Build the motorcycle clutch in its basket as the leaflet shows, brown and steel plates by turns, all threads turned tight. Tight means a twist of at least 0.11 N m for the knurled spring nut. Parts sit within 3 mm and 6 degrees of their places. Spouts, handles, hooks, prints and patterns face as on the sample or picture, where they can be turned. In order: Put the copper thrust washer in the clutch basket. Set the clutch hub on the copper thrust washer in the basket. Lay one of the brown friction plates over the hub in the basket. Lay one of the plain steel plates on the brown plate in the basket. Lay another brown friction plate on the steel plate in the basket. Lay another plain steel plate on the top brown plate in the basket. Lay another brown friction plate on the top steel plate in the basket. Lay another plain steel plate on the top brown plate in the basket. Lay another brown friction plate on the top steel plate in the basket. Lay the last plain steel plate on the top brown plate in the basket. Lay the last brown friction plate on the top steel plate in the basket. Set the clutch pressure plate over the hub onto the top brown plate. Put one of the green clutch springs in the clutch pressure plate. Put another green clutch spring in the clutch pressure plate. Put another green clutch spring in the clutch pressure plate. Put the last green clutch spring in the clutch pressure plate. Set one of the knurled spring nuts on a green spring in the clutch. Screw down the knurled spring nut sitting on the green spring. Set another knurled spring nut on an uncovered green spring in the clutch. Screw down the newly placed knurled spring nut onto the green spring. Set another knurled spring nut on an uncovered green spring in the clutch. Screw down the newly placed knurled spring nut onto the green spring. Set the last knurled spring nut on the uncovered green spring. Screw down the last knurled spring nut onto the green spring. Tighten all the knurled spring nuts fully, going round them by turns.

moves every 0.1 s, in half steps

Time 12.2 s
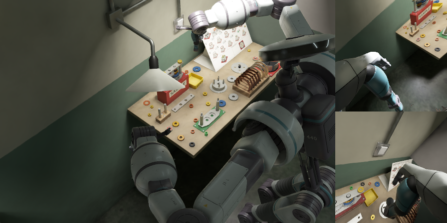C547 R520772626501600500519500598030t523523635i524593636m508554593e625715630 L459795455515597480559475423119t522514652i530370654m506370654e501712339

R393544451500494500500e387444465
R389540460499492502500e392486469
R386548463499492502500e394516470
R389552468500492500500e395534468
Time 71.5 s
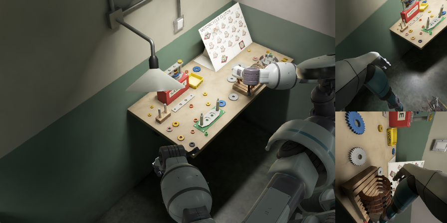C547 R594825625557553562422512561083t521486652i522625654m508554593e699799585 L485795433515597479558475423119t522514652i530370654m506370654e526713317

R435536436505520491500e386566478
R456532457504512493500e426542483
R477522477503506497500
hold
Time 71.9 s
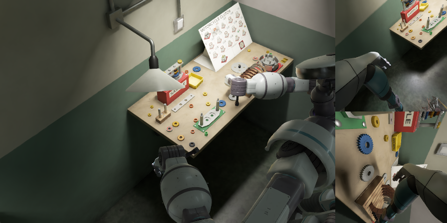C547 R586830616564549559428513568083t521486652i522625654m508554593e681809581 L485795433515597480558475423119t522514652i530370654m506370654e526713316

R500502500
hold
hold
hold
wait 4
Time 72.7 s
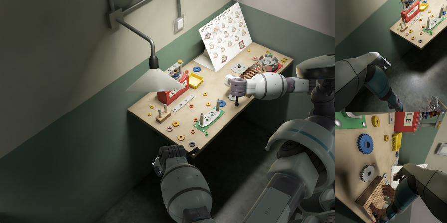C547 R586831616564549559428513568083t521486652i522625654m508554593e681809581 L485795433515597480558475423119t522514652i530370654m506370654e526712316

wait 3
R510508509
R520516516
R524518519
R522516519500498500500
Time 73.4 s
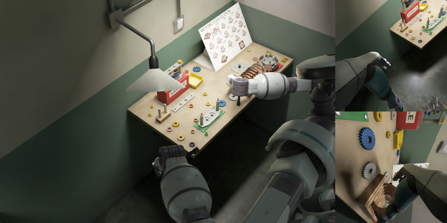C547 R589833619564549559428513568083t521486652i522625654m508554593e685808581 L485795433515597480558475423119t522514652i530370654m506370654e526712316

R518514518
R515512514
R510508509
hold
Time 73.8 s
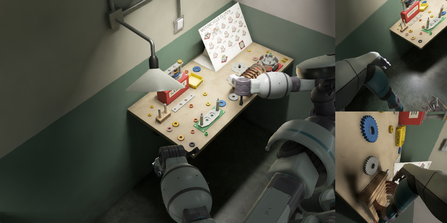C547 R592836622564549559427513567083t521486652i522625654m508554593e689807581 L485795433515597480558475423119t522514652i530370654m506370654e526712316

hold
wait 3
Rt500505501i499499500
Rt500509501i499495500
Rt500509501i499495500
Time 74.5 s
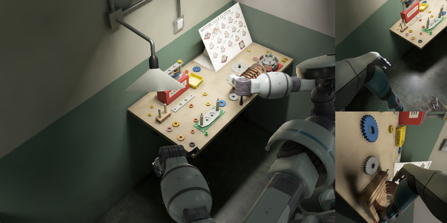C547 R592836622564549559427513567078t521489652i522622655m508554593e689807581 L485795433515597480558475423119t522514652i530370654m506370654e526712316

Rt500505501i500499500
Rt500507502i500499500m500500497
Rm500499496
hold
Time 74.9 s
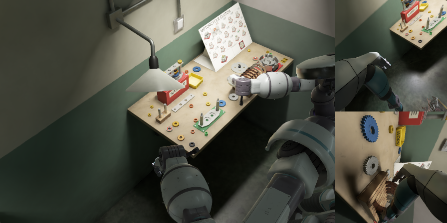C547 R592836622563549560427513567078t521489652i522621655m509554590e690807581 L485795433515597480558475423119t522514652i530370654m506370654e526712316

Rm500500496
hold
hold
R500488500m500501497
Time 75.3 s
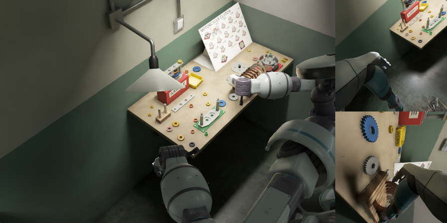C547 R592836622563549560427513567078t521489652i522621655m509554586e690807581 L485795433515597480558475423119t522514652i530370654m506370654e526712316

R502470501
R502454501
R500446500
R500430500493504509500e493480517
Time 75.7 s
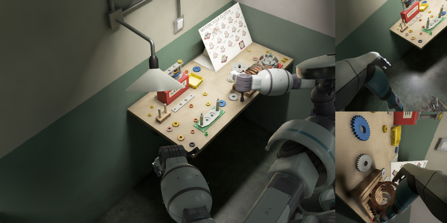C547 R592827622563549560427513567078t521489652i522621655m509555584e689805583 L485795433515597480558475423119t522514652i530370654m506370654e526712316

R501412502486510521500e495478517
R509408511479514531500e504480514
R519420522473514538500
R531440536470516541500
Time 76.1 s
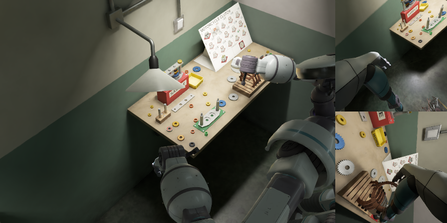C547 R594810624555570546430508571078t521489652i522621655m509555584e691801586 L485795433515597480558475423119t522514652i530370654m506370654e526712316

R545460548469518543500
R553478556469516543500
R557486564472516542500
R560492567472516542500
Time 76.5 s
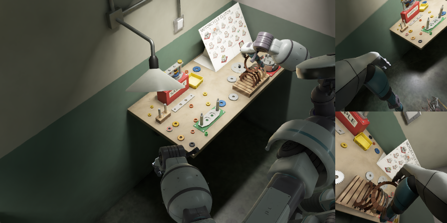C547 R603805635533592521438505578078t521489652i522621655m509555584e703801582 L485795433515597480558475423119t522514652i530370654m506370654e526712316

R564496568472518542500
R568500569471518544500
R569504571471516544500
R572516576472516542500
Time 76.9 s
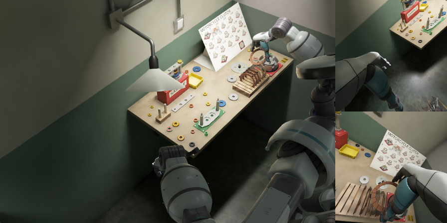C547 R616805648502600496447504584078t521489652i522621655m509555584e713805575 L485795433515597480558475423119t522514652i530370654m506370654e526712316

R575530579472516542500
R577550582475516537500
R575566581479514531500
R569576573482510526500
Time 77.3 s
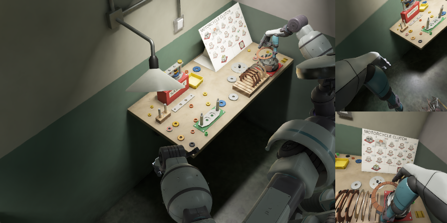C547 R631814665473594478455508589078t521489652i522621655m509555584e714811568 L485795433515597480558475423119t522514652i530370654m506370654e526712316

R561582565488508520500e483522487
R546568550492508512500
R530550533496506507500
R515526519499502504500
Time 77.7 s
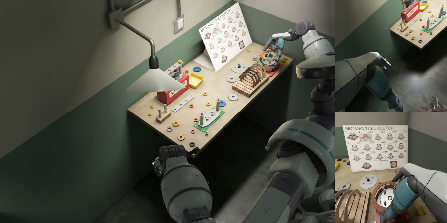C547 R641828676460587472458510590078t521489652i522621655m509555584e711814567 L485795433515597480558475423119t522514652i530370654m506370654e526712316

R505510505
hold
hold
hold
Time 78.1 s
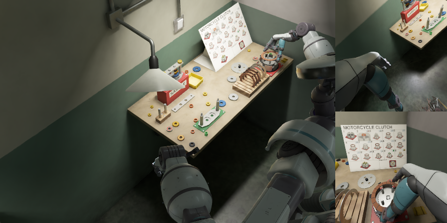C547 R642829677460587472458510590078t521489652i522621655m509555584e710814567 L485795433515597480558475423119t522514652i530370654m506370654e526712316

hold
hold
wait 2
R499512504
R498524506501502502500
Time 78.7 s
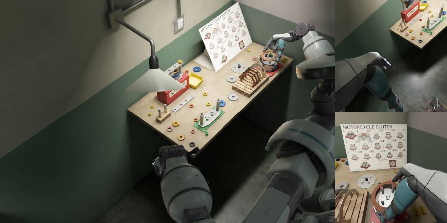C547 R642830677460587472458510590078t521489652i522621655m509555584e710815567 L485795433515597480558475423119t522514652i530370654m506370654e526712316

R499528504
R500522500
R500518500
R500516500
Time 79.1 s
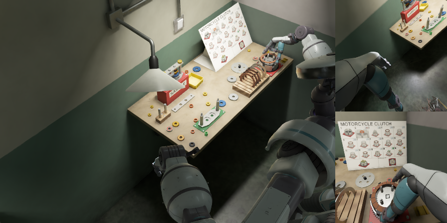C547 R642835678459587473459509591078t521489652i522621655m509555584e709816565 L485795433515597480558475423119t522514652i530370654m506370654e526712316

hold
hold
hold
Rt500504501
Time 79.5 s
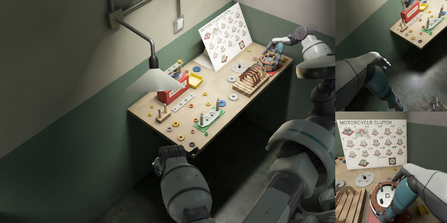C547 R642837678459587473459509591078t521489652i522621655m509555584e709817565 L485795433515597480558475423119t522514652i530370654m506370654e526712316

Rt499500500i500501500
Rt500499500
Ri500502499
Rt501500500
